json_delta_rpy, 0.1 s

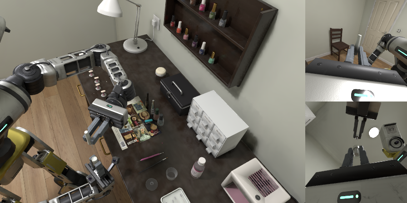R 380 50 242, 0 0 100, -88 48 0, 19. L 378 65 365, -10 -99 2, -99 10 -1, 13. Camera 612 -190 889, -16 64 -75, 95 29 5

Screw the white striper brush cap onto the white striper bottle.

{"right": {"position": {"x": 0.0, "y": -0.1, "z": 0.0}, "grip": 0.00}, "left": {"position": {"x": 1.2, "y": -1.3, "z": -2.5}, "rotation": {"roll": -0.3, "pitch": 0.0, "yaw": -0.1}, "grip": 0.00}}
